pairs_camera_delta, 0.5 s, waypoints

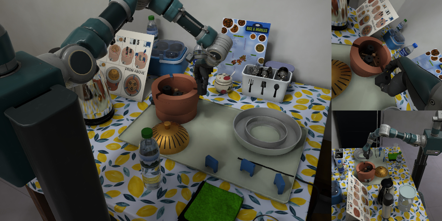R 145 -110 1180, 5 80 60, -30 -56 77, 31, tips 15 23 124, 23 70 126, 6 70 125, -10 42 56, -22 41 51. Base. Camera 845, -4 -80 -60

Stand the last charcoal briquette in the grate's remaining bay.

position x=-59 y=-52 z=+72 rotation rx=-1.6 ry=-30.9 rz=-23.4 grip=-15 thumb thumb_x=+1 thumb_y=+15 thumb_z=-4 index index_x=-1 index_y=-8 index_z=-2 middle middle_x=+0 middle_y=-8 middle_z=-3 ring ring_x=+0 ring_y=+0 ring_z=+0 little little_x=+1 little_y=-1 little_z=+1 | base forward=+0 left=+0 turn_left=+0.0
